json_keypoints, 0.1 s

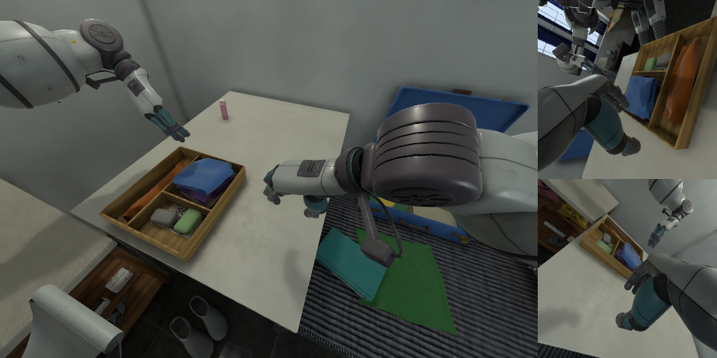R 465 63 161, 22 4 -97, 12 99 7, 55, tips 22 20 153, 29 96 155, 6 96 154. L 598 500 169, 34 -24 -91, 56 83 -1, 74, tips 21 -11 153, 30 -105 155, 6 -105 154. Base. Head 22 49. Camera 237 29 499, 61 25 -75, 37 -93 0
{"right": {"points": [438.2, 57.7, 278.1, 460.1, 25.4, 158.5, 469.0, 100.1, 163.7], "thumb": [21.6, 19.8, 153.3], "index": [29.5, 95.6, 154.5], "middle": [5.8, 95.9, 154.4]}, "left": {"points": [557.3, 528.6, 277.6, 624.4, 538.6, 168.0, 571.9, 460.4, 169.2], "thumb": [21.3, -10.6, 153.3], "index": [29.5, -105.4, 154.9], "middle": [5.6, -104.9, 154.3]}, "base": [0.0, 0.0, 0.000], "head": [0.383, 0.849]}

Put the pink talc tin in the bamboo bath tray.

{"right": {"points": [438.4, 57.3, 277.9, 460.1, 25.2, 158.3, 469.0, 99.8, 163.6], "thumb": [21.5, 19.9, 153.3], "index": [29.5, 95.7, 154.5], "middle": [5.8, 95.3, 154.3]}, "left": {"points": [600.9, 529.9, 278.4, 666.4, 550.7, 169.4, 626.8, 465.3, 169.9], "thumb": [21.4, -10.4, 153.3], "index": [29.5, -105.5, 154.9], "middle": [5.7, -104.8, 154.3]}}
